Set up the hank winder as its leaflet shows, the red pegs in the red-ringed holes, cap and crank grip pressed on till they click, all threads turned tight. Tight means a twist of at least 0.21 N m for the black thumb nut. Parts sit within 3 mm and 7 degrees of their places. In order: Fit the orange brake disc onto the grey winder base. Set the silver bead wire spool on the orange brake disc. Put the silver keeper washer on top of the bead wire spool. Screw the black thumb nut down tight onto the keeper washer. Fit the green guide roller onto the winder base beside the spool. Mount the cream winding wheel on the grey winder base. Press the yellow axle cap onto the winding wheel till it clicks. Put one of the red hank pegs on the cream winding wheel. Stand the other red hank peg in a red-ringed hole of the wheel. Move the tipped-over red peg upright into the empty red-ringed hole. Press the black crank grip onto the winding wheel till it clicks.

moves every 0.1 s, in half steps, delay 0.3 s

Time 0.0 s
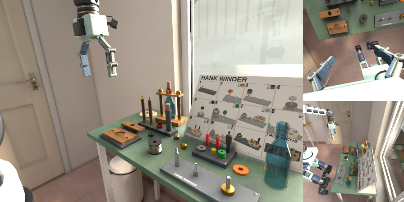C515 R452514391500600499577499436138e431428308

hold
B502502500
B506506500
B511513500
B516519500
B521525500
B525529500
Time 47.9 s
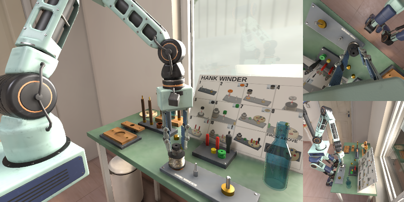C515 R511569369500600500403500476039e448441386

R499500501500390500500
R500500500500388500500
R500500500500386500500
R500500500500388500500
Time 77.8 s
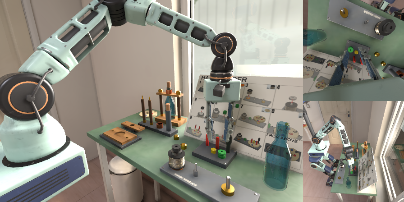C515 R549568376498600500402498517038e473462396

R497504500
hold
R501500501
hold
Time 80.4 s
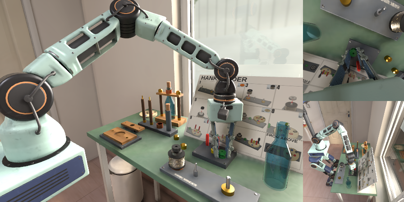C515 R552584377500600500401500516025e479470397

R459480473500440500500e479456476
R462482473500436500500e479460473
R466486474500436500500e482464470
R468486476499438501500
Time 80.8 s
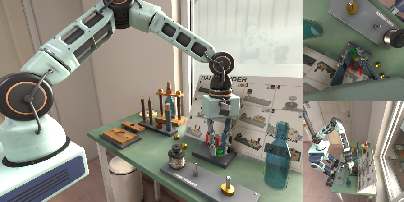C515 R546578373500600500400500491025e475463394

R466486477499438501500
R466486477500436500500
R465486476500436500500
R464484474500438500500
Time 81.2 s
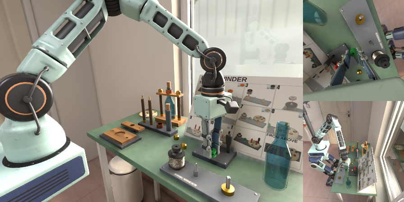C515 R538575368500600500416500446025e471455388

R458482471500442500500
R454482467500450500500
R462488473499470501500
R475498483
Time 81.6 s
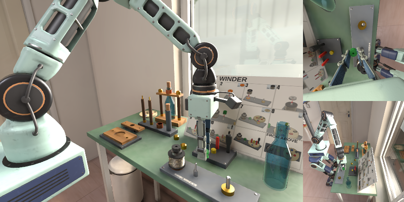C515 R530572362500600501450501413025e466447380

R489506491
R497508497
R500508500
R500508500
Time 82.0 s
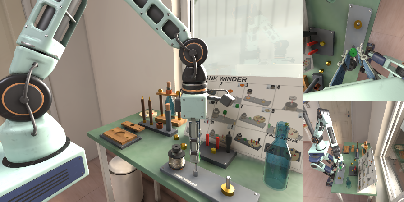C515 R523570357500600500467500406025e461441373

hold
hold
hold
hold
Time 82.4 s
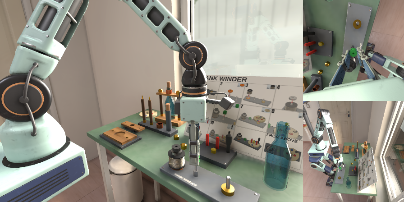C515 R523572357500600500467500406025e462442374

hold
R501500501
R501504501
R503506503
R503506503
R501506501
R500508500
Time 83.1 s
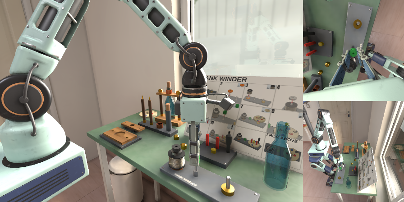C515 R523573357500600500467500406025e462442374

R500510500
R500510500
R500510500
R500510500
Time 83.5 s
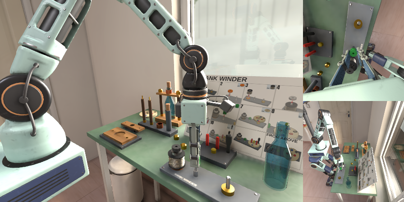C515 R523574358500600500467500406025e464443374

R500510500
R500510500
R500510500
R500510500
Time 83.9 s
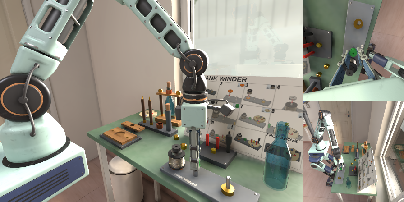C515 R523576358500600500467500406025e465444374

R500510500
R500510500
R500510500
R500508500
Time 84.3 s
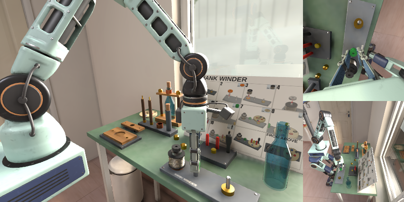C515 R523579358500600500467500406025e466445375

R500506500
R500504500
hold
hold
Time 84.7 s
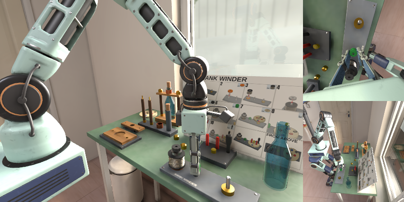C515 R524581358500600500467500406025e467446375

R500500500
hold
hold
hold
R500500500500500500510
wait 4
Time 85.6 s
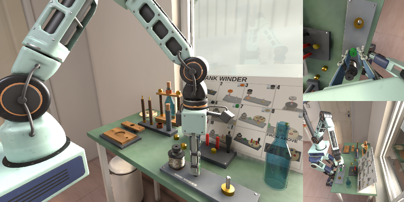C515 R524581358500600500467500406028e467446375

hold
R500482500
R500458500
R499428504501498499500
R497406506500494500505
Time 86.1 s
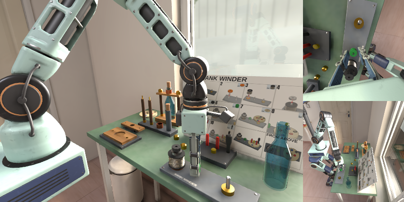C515 R523580358500600500467500406035e467446375

R496396513500492500500
R495396521500492500500
R491400537499492501500
R487406552499492501500
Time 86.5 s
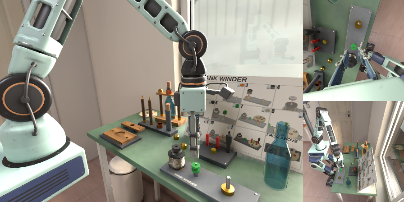C515 R523563359500600501470501405038e458439372

R479426570499490501500
R476444587500488500500
R473470599501488501500
R472488603501490501500
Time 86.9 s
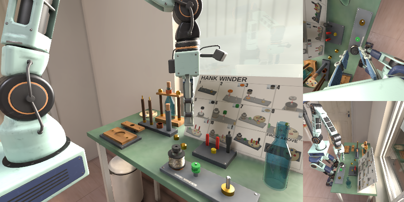C515 R521542367501600500475500403040e444432367

R470496607501488501500
R470500607500488500500
R470502607500488500500
R470502607501488501500
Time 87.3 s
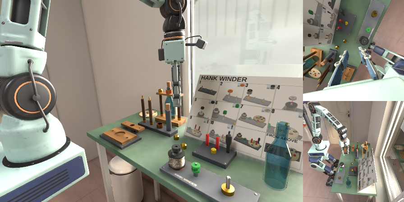C515 R515536389500600500484500401040e438431366

R470500604501488501500
R472500603501488501500
R472500606503486500500e497518548
R470500604503486500500
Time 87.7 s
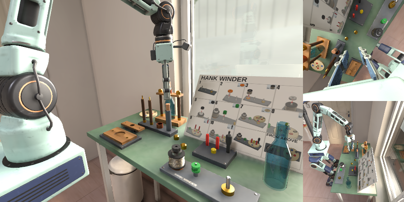C515 R508536415500600499494499400040e437433376

R469500606500486500500
R470500604500488500500
R472502606503488500500
R472500606503488500500
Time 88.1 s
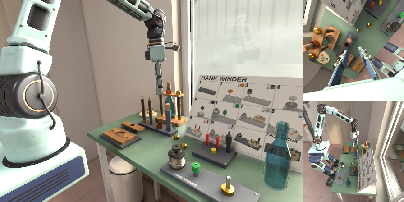C515 R502536435500600500503500400040e437436384

R470500604501488501500
R469502606501488501500
R472502603501488499500
R473502601501488499500
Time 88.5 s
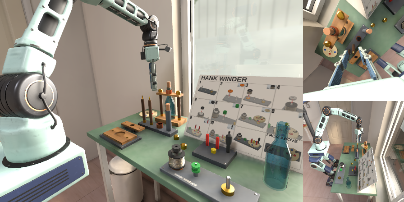C515 R496536458500600500512500401040e437443396

R473512601503488500500
R473528599501488501500
R478552586501490501500
R482574573503490500500
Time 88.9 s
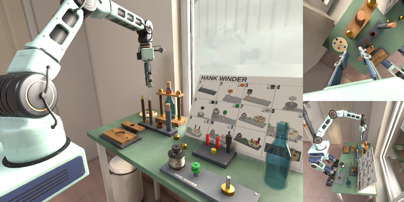C515 R490537481500600499521499402040e439454409

R488590554503492500500
R491598537503492500500
R495604524503492500500
R498600516501492499500
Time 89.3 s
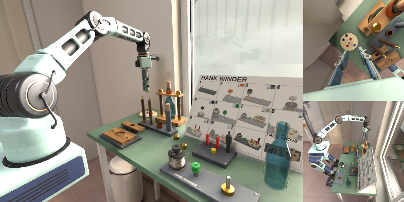C515 R485549499500600499529499404040e443471422

R500580508
R500556503503498500500
R500532500503498500500
R501516499
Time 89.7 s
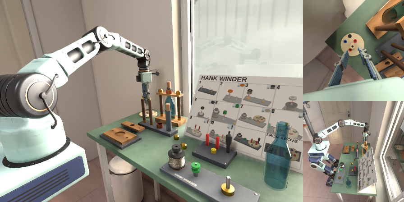C515 R484571503500600499535499406040e444482427

R500506500
hold
hold
hold
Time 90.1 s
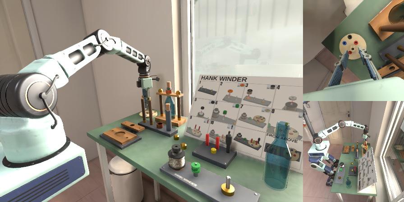C515 R484578504500600500536500407040e444485428

hold
R503514503
R506528506
R504534504
R501526501
R500516500
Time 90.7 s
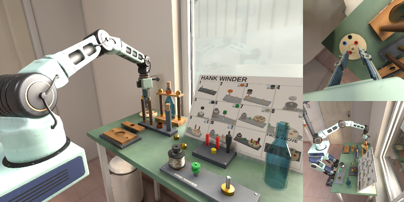C515 R485579504500600500536500407040e445486429

R500508500
hold
hold
R499500501500500500476
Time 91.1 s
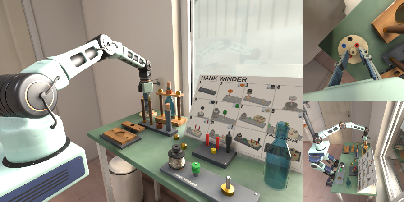C515 R485584504500600500536500407040e446489430

hold
hold
hold
hold
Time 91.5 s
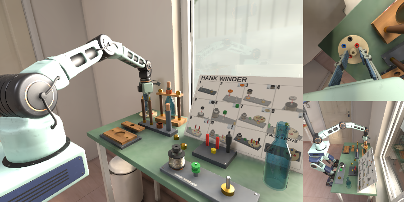C515 R485585504500600500536500407039e445490430

hold
hold
R500500500500500500504
hold
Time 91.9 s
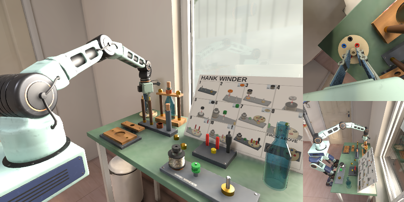C515 R485585504500600500536500407023e445490430

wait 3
R501480499
R501456499
R500424497500502500500
R500404497
R500392492500504500500
R502392487
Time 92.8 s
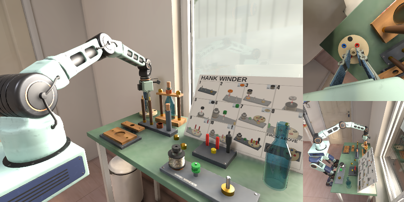C515 R485581504500600500536500407023e445487429

R502394482499502501500e492460483
R503394475497504500500e490458479
R502400462e489446469
R505406448500504500500
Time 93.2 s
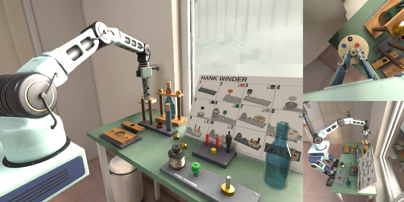C515 R485559503500600501533501406023e444477425

R508420431500506500500
R508440417
R510464404497504500500
R510484395497506500500
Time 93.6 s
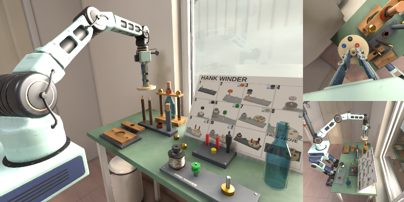C515 R486537495500600501531501405023e442465418

R511496391
R510498393500504500500
R511500394499506501500
R513500393497506500500
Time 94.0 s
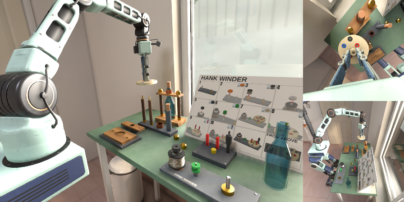C515 R488528474500600500527500404023e436448403

R511498394497506500500
R513498393497506500500
R516498393
R521498393500504500500
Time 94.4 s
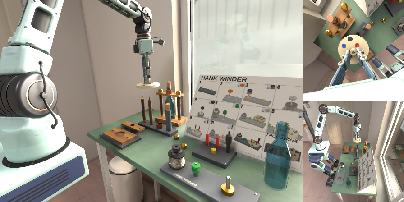C515 R490528450500600501523501403023e433437387

R527498396500506500500
R531498397497506500500
R538500399497506500500
R544500399497506500500
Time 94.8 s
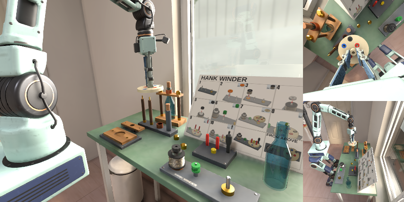C515 R494528427500600501520501402023e431431371

R551498403499506499500
R554498406499506499500
R556500406
R558500407497504500500
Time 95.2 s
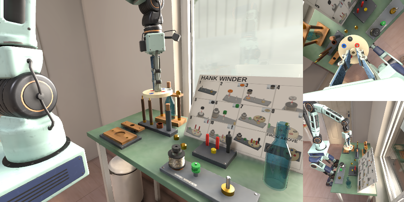C515 R501528405500600501515501401023e431429362

R556500409497506500500
R558498410499506499500
R559500406500506500500e537512520
R559502406e545514523
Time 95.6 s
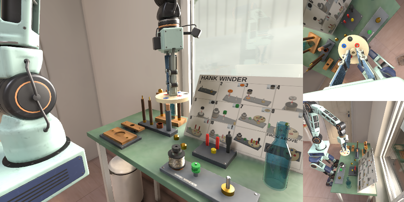C515 R513528384500600500512500401023e434429361

R558510410499504499500
R555522413
R549546421499504499500
R543568433499506499500
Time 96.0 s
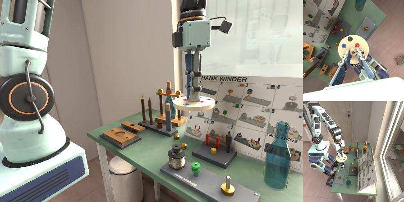C515 R526528364499600501508501400023e443431365

R532586449
R522596465499504499500
R513600479
R507598487499504499500
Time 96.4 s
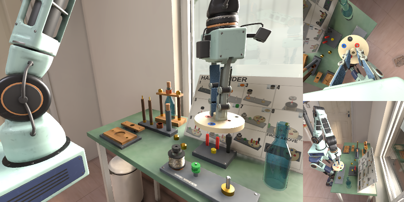C515 R536538347499600500504500400023e457437367

R501582496
R500556500
R499532501
R500514500
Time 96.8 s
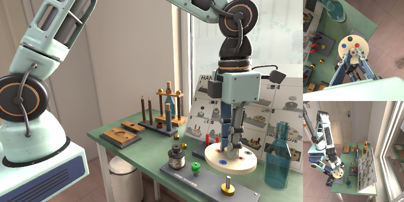C515 R540559341499600500502500400023e470445368

R499506501
R499506501
hold
hold
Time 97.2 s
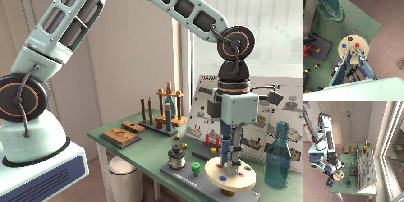C515 R540568340500600500501500400023e474448369

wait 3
R501500501
R501504501
R501508501
R501510501e506508506
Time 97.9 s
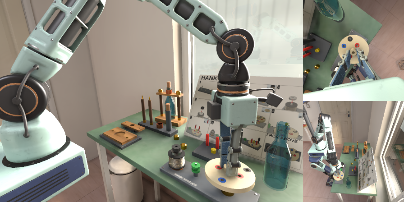C515 R540569341500600500501500400023e474448369

R500510500e506508506
R500510500e506506503
R500510500e506504500
R500510500e506504500
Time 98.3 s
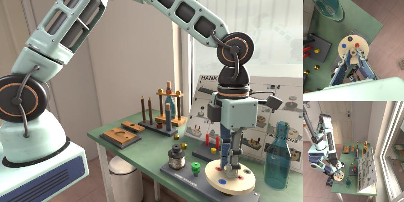C515 R540570341500600500501500400023e475449369

R500510500e506504500
R500510500e506504500
R500510500e506504500
R500510500e506506500
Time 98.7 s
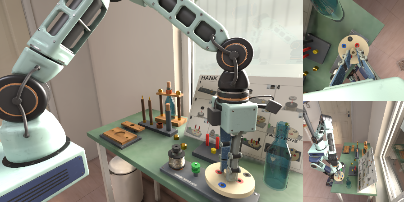C515 R540573341500600500501500400023e476450370

R500510500
R500510500
R500510500
R500510500
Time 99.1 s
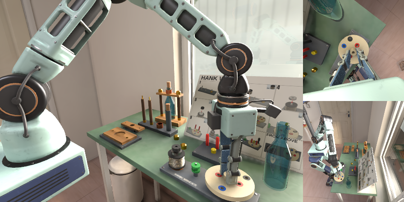C515 R540575341500600500501500400023e477451370

R500510500
R500510500
R500508500
R500504500
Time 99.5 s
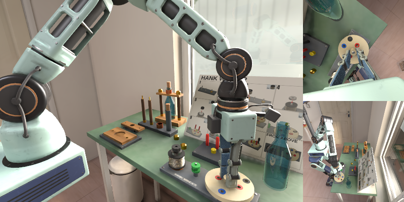C515 R540577341500600500501500400023e478452370

hold
hold
R500502500500500500510
hold
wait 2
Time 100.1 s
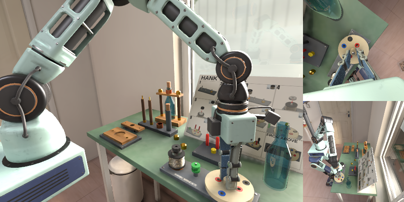C515 R540579341500600500501500400023e479453370

hold
hold
R500480500
R501460504
R505456528501498499500
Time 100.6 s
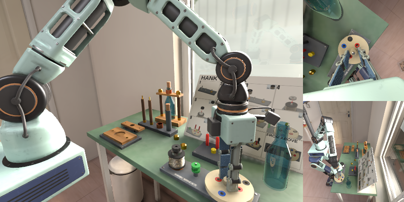C515 R540579341500600500501500400033e479453370

R509466555500494500497
R513482582500492500500
R517494601500488500500
R517500609500486500500
